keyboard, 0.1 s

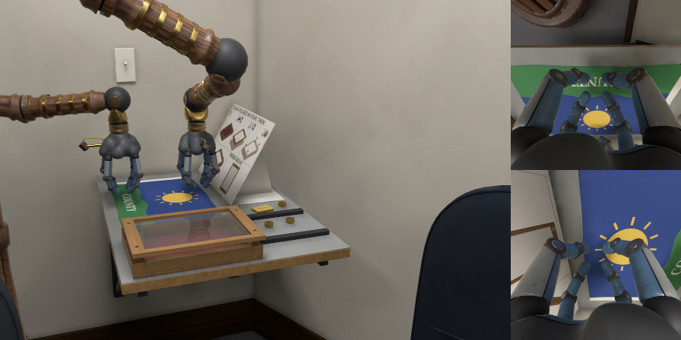R -189 537 1652, 0 100 0, -91 0 42, 40, tips 0 -30 179, 30 0 179, 0 30 179, -30 0 179. L -423 528 1566, 0 100 0, -91 0 42, 39, tips 0 30 179, 29 0 179, 0 -29 179, -30 0 179. Base. Camera 587, 0 29 96, 100 -1 0

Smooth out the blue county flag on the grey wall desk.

R> d1 f6 s1 q1 L> a1 f9 s2
